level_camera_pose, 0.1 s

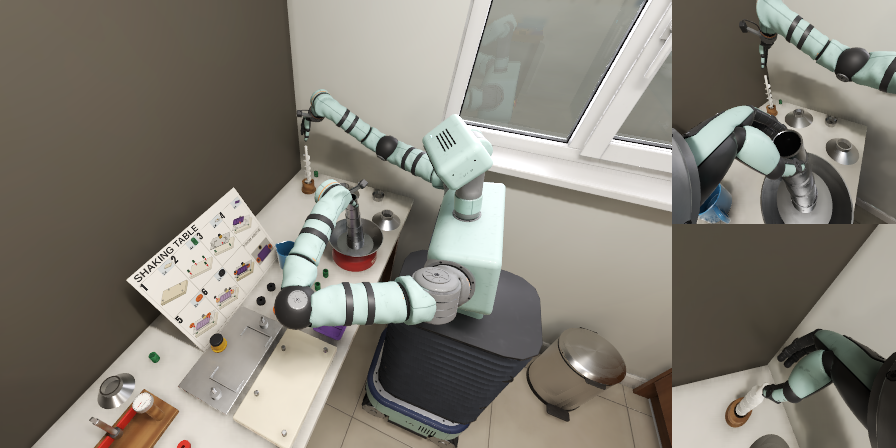R -127 618 1186, -25 96 -7, -25 0 97, 38, tips 12 14 105, 18 64 106, 3 65 105. L 49 621 765, 55 77 32, 51 0 -86, 31, tips 14 -15 105, 19 -58 105, 3 -60 106. Base. Camera 898, 0 69 73, 100 0 0
R468655546475596493475500597038t500500500i500500500m500500500 L512655441555577532551500414031t500500500i500500500m500500500 B500500500

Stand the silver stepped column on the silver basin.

Ri500501500m499499500 L514655443552580530551499414017t502472491i499517494m501511497
